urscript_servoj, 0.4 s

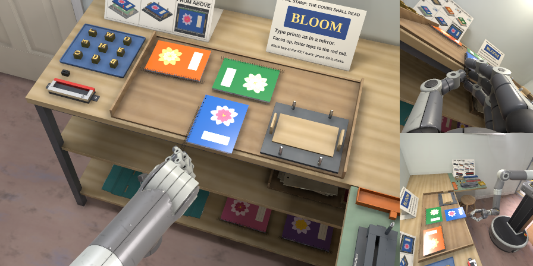R joints 19 85 17 101 20 -111 76, 742 -4 21, 100 -1 0, -1 -85 52, 5, tips 0 -13 175, 30 5 176, 0 15 178, -30 5 176. Torso joints 820. Base. Camera -32 -344 1303, 56 19 -81, 32 -95 -1
servoj([0.3272, 1.4922, 0.3026, 1.7572, 0.3471, -1.9295, 1.3257])
rq_move(247)
set_thumb([0.000, -0.013, 0.175])
set_index([0.030, 0.005, 0.176])
set_middle([0.000, 0.015, 0.178])
set_ring([-0.030, 0.005, 0.176])
set_torso([0.820])
set_base([0.000, 0.000, 0.0000])

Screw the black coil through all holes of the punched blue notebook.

servoj([0.5363, 1.5899, 0.4903, 1.7470, 0.0945, -1.8209, 1.9427])
rq_move(255)
set_thumb([0.000, -0.008, 0.172])
set_middle([0.000, 0.006, 0.175])
set_torso([0.821])
set_base([0.000, 0.000, 0.0001])
